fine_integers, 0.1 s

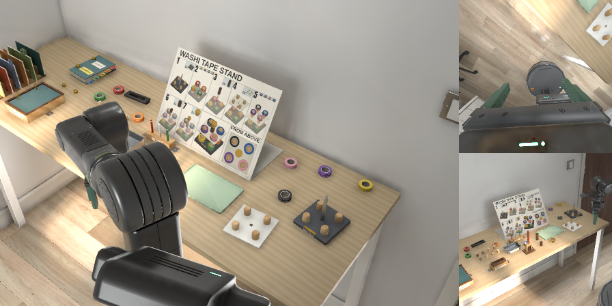R 424 110 274, 0 0 -100, 0 -100 0, 110. Base. Camera -404 -45 1126, 75 -8 -66, -10 -99 1
42436,11019,27401,31408,3,-6,11000,0,0,0

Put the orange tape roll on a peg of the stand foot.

42436,11005,27399,31412,2,-5,11000,4380,4898,-885
